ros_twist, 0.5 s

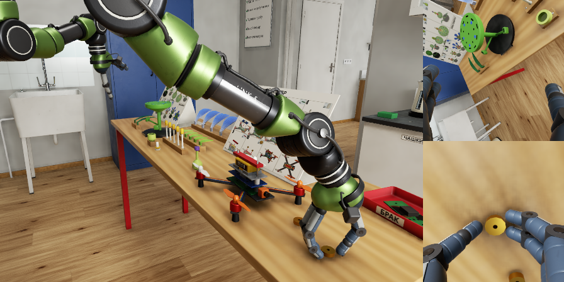R 521 -455 797, -1 1 -100, -78 63 1, 28, tips 0 -22 146, 12 23 147, -12 23 147. L 482 494 1065, 59 41 -70, -58 -39 -72, 126, tips 0 75 145, 12 -74 147, -12 -74 147. Base. Camera 52 -688 1148, 59 76 -27, 79 -62 -1

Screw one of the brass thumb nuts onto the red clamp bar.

right_twist: {linear: {x: 0.000, y: 0.000, z: 0.000}, angular: {x: 0.00, y: 0.00, z: 0.00}}
right_gripper: {position: 0.013}
right_thumb: {thumb_x: 0.000, thumb_y: 0.009, thumb_z: -0.004}
right_index: {index_x: 0.000, index_y: -0.013, index_z: -0.002}
right_middle: {middle_x: 0.000, middle_y: -0.012, middle_z: -0.002}
left_twist: {linear: {x: 0.000, y: 0.000, z: 0.000}, angular: {x: 0.00, y: 0.00, z: 0.00}}
left_gripper: {position: 0.126}
left_thumb: {thumb_x: 0.000, thumb_y: 0.000, thumb_z: 0.000}
left_index: {index_x: 0.000, index_y: 0.000, index_z: 0.000}
left_middle: {middle_x: 0.000, middle_y: 0.000, middle_z: 0.000}
cmd_vel: {linear: {x: 0.000, y: 0.000}, angular: {z: 0.000}}
